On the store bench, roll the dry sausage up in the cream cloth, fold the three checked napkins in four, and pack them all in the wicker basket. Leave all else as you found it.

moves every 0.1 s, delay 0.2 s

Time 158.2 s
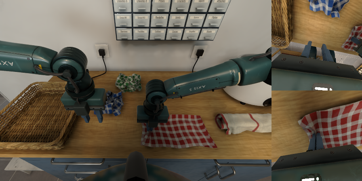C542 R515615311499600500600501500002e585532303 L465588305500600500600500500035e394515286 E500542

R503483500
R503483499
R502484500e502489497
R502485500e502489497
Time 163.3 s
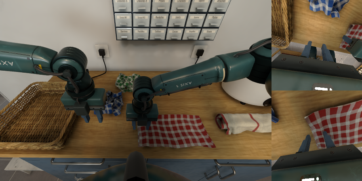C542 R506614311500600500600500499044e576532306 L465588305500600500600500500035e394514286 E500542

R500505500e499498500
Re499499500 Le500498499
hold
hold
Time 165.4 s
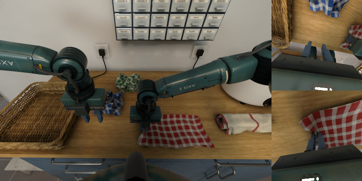C542 R509615311500600500600500500010e578532305 L465588305500600500600500500035e394514286 E500542

R503502500
R503501500
R504501500
hold
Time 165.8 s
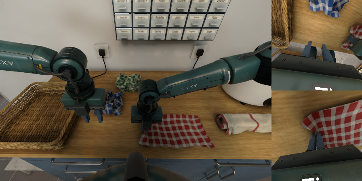C542 R510615311500600500600500500005e580532305 L465588305500600500600500500035e394514286 E500542

hold
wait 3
R502495500
R503489500
R503486500
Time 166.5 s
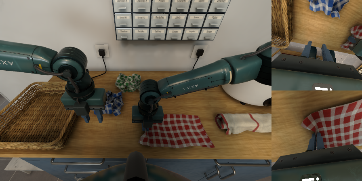C542 R511615311500600500600500500005e580532305 L465588305500600500600500500035e394514286 E500542

R502485500
R502485500
R502487500
R501492500
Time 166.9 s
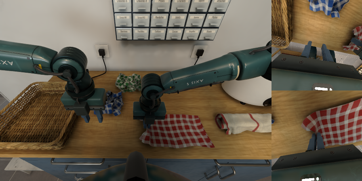C542 R512609311500600500600500500005e582529304 L465588305500600500600500500035e394514286 E500542

hold
hold
hold
R507491500500500502500
R513483500500500504500
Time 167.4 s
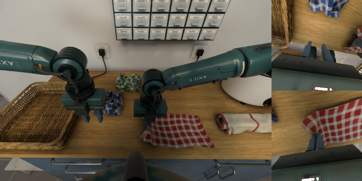C542 R513606311500600500600500500005e583527303 L465588305500600500600500500035e394514286 E500542

R516480500500500505500
R516482500500500505500
R516485500500500504500
R516488500499500503500e521495486
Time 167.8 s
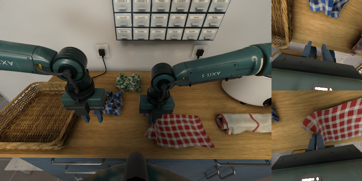C542 R517601311495600500600505500005e591525299 L465588305500600500600500500035e394514286 E500542

R517490500499500503500
R518491500500500504500
R519492500500500504500
R519494500500500504500
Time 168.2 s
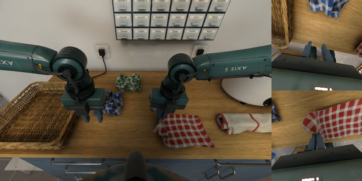C542 R524594311489599500599511500005e601523293 L465588305500600500600500500035e394514286 E500542

R519496500500500503500
R520497500500500503500
R521498500500500504500
R521500500500500504500
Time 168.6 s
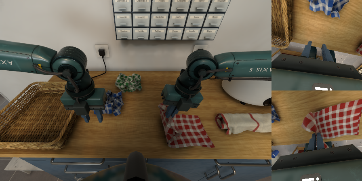C542 R532592311483599500599517500005e611525285 L465587305500600500600500500035e394514285 E500542

R521501500500500503500
R520502500500500503500e515504480
R520504500500500503500
R520505500500500504500
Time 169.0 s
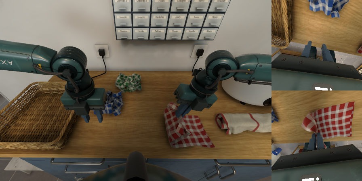C542 R542591311478597500597522500005e620528276 L465587305500600500600500500035e394514285 E500542

R520507500500500504500
R519508500500500503500
R519509500500500503500
R519510501500500504500
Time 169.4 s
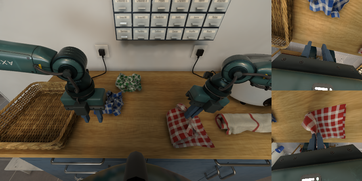C542 R550594311472596500596528500005e626532266 L465588305500600500600500500035e394514286 E500542

R518513500500500504500
R517515500500500504500
R517517500500500504500
R516518500500500504500
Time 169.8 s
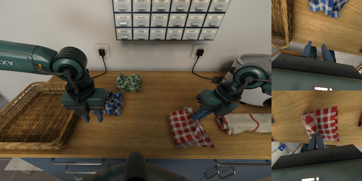C542 R558598311466594500594534500005e630536258 L465588305500600500600500500035e394514286 E500542

R515520500500500504500
R513520500500500503500
R507512500
R502504500
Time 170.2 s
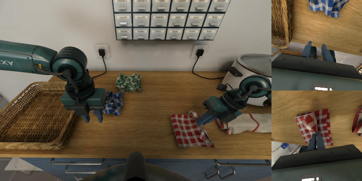C542 R565606311460592500592540500005e632539253 L465588305500600500600500500035e394514286 E500542

hold
hold
hold
R501500500500500499504
R502500501500500497511
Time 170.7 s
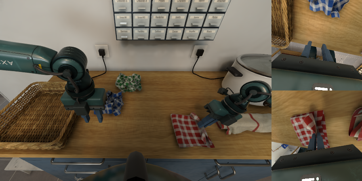C542 R567610311459591500591541500005e632540252 L465588305500600500600500500035e394514286 E500542

R502501501500500497500
R502502500500500497510
R502502499500500497500
R503502500500500496500
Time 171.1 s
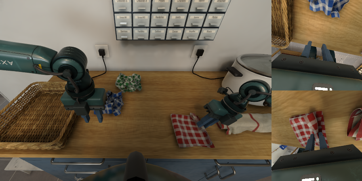C542 R568610311463593500593537500020e632540252 L465588305500600500600500500035e394514286 E500542

R504503501500500493500
R505503500500500490500
R506503500500500489500e496495510
R507504500500500489500e496495511
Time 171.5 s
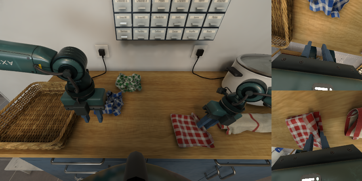C542 R569611311471596500596529500024e631540254 L465588305500600500600500500035e394514286 E500542

R508504500500500490500e497496508
R509503500500500492500
R510501500500500492500
R511501500500501492500
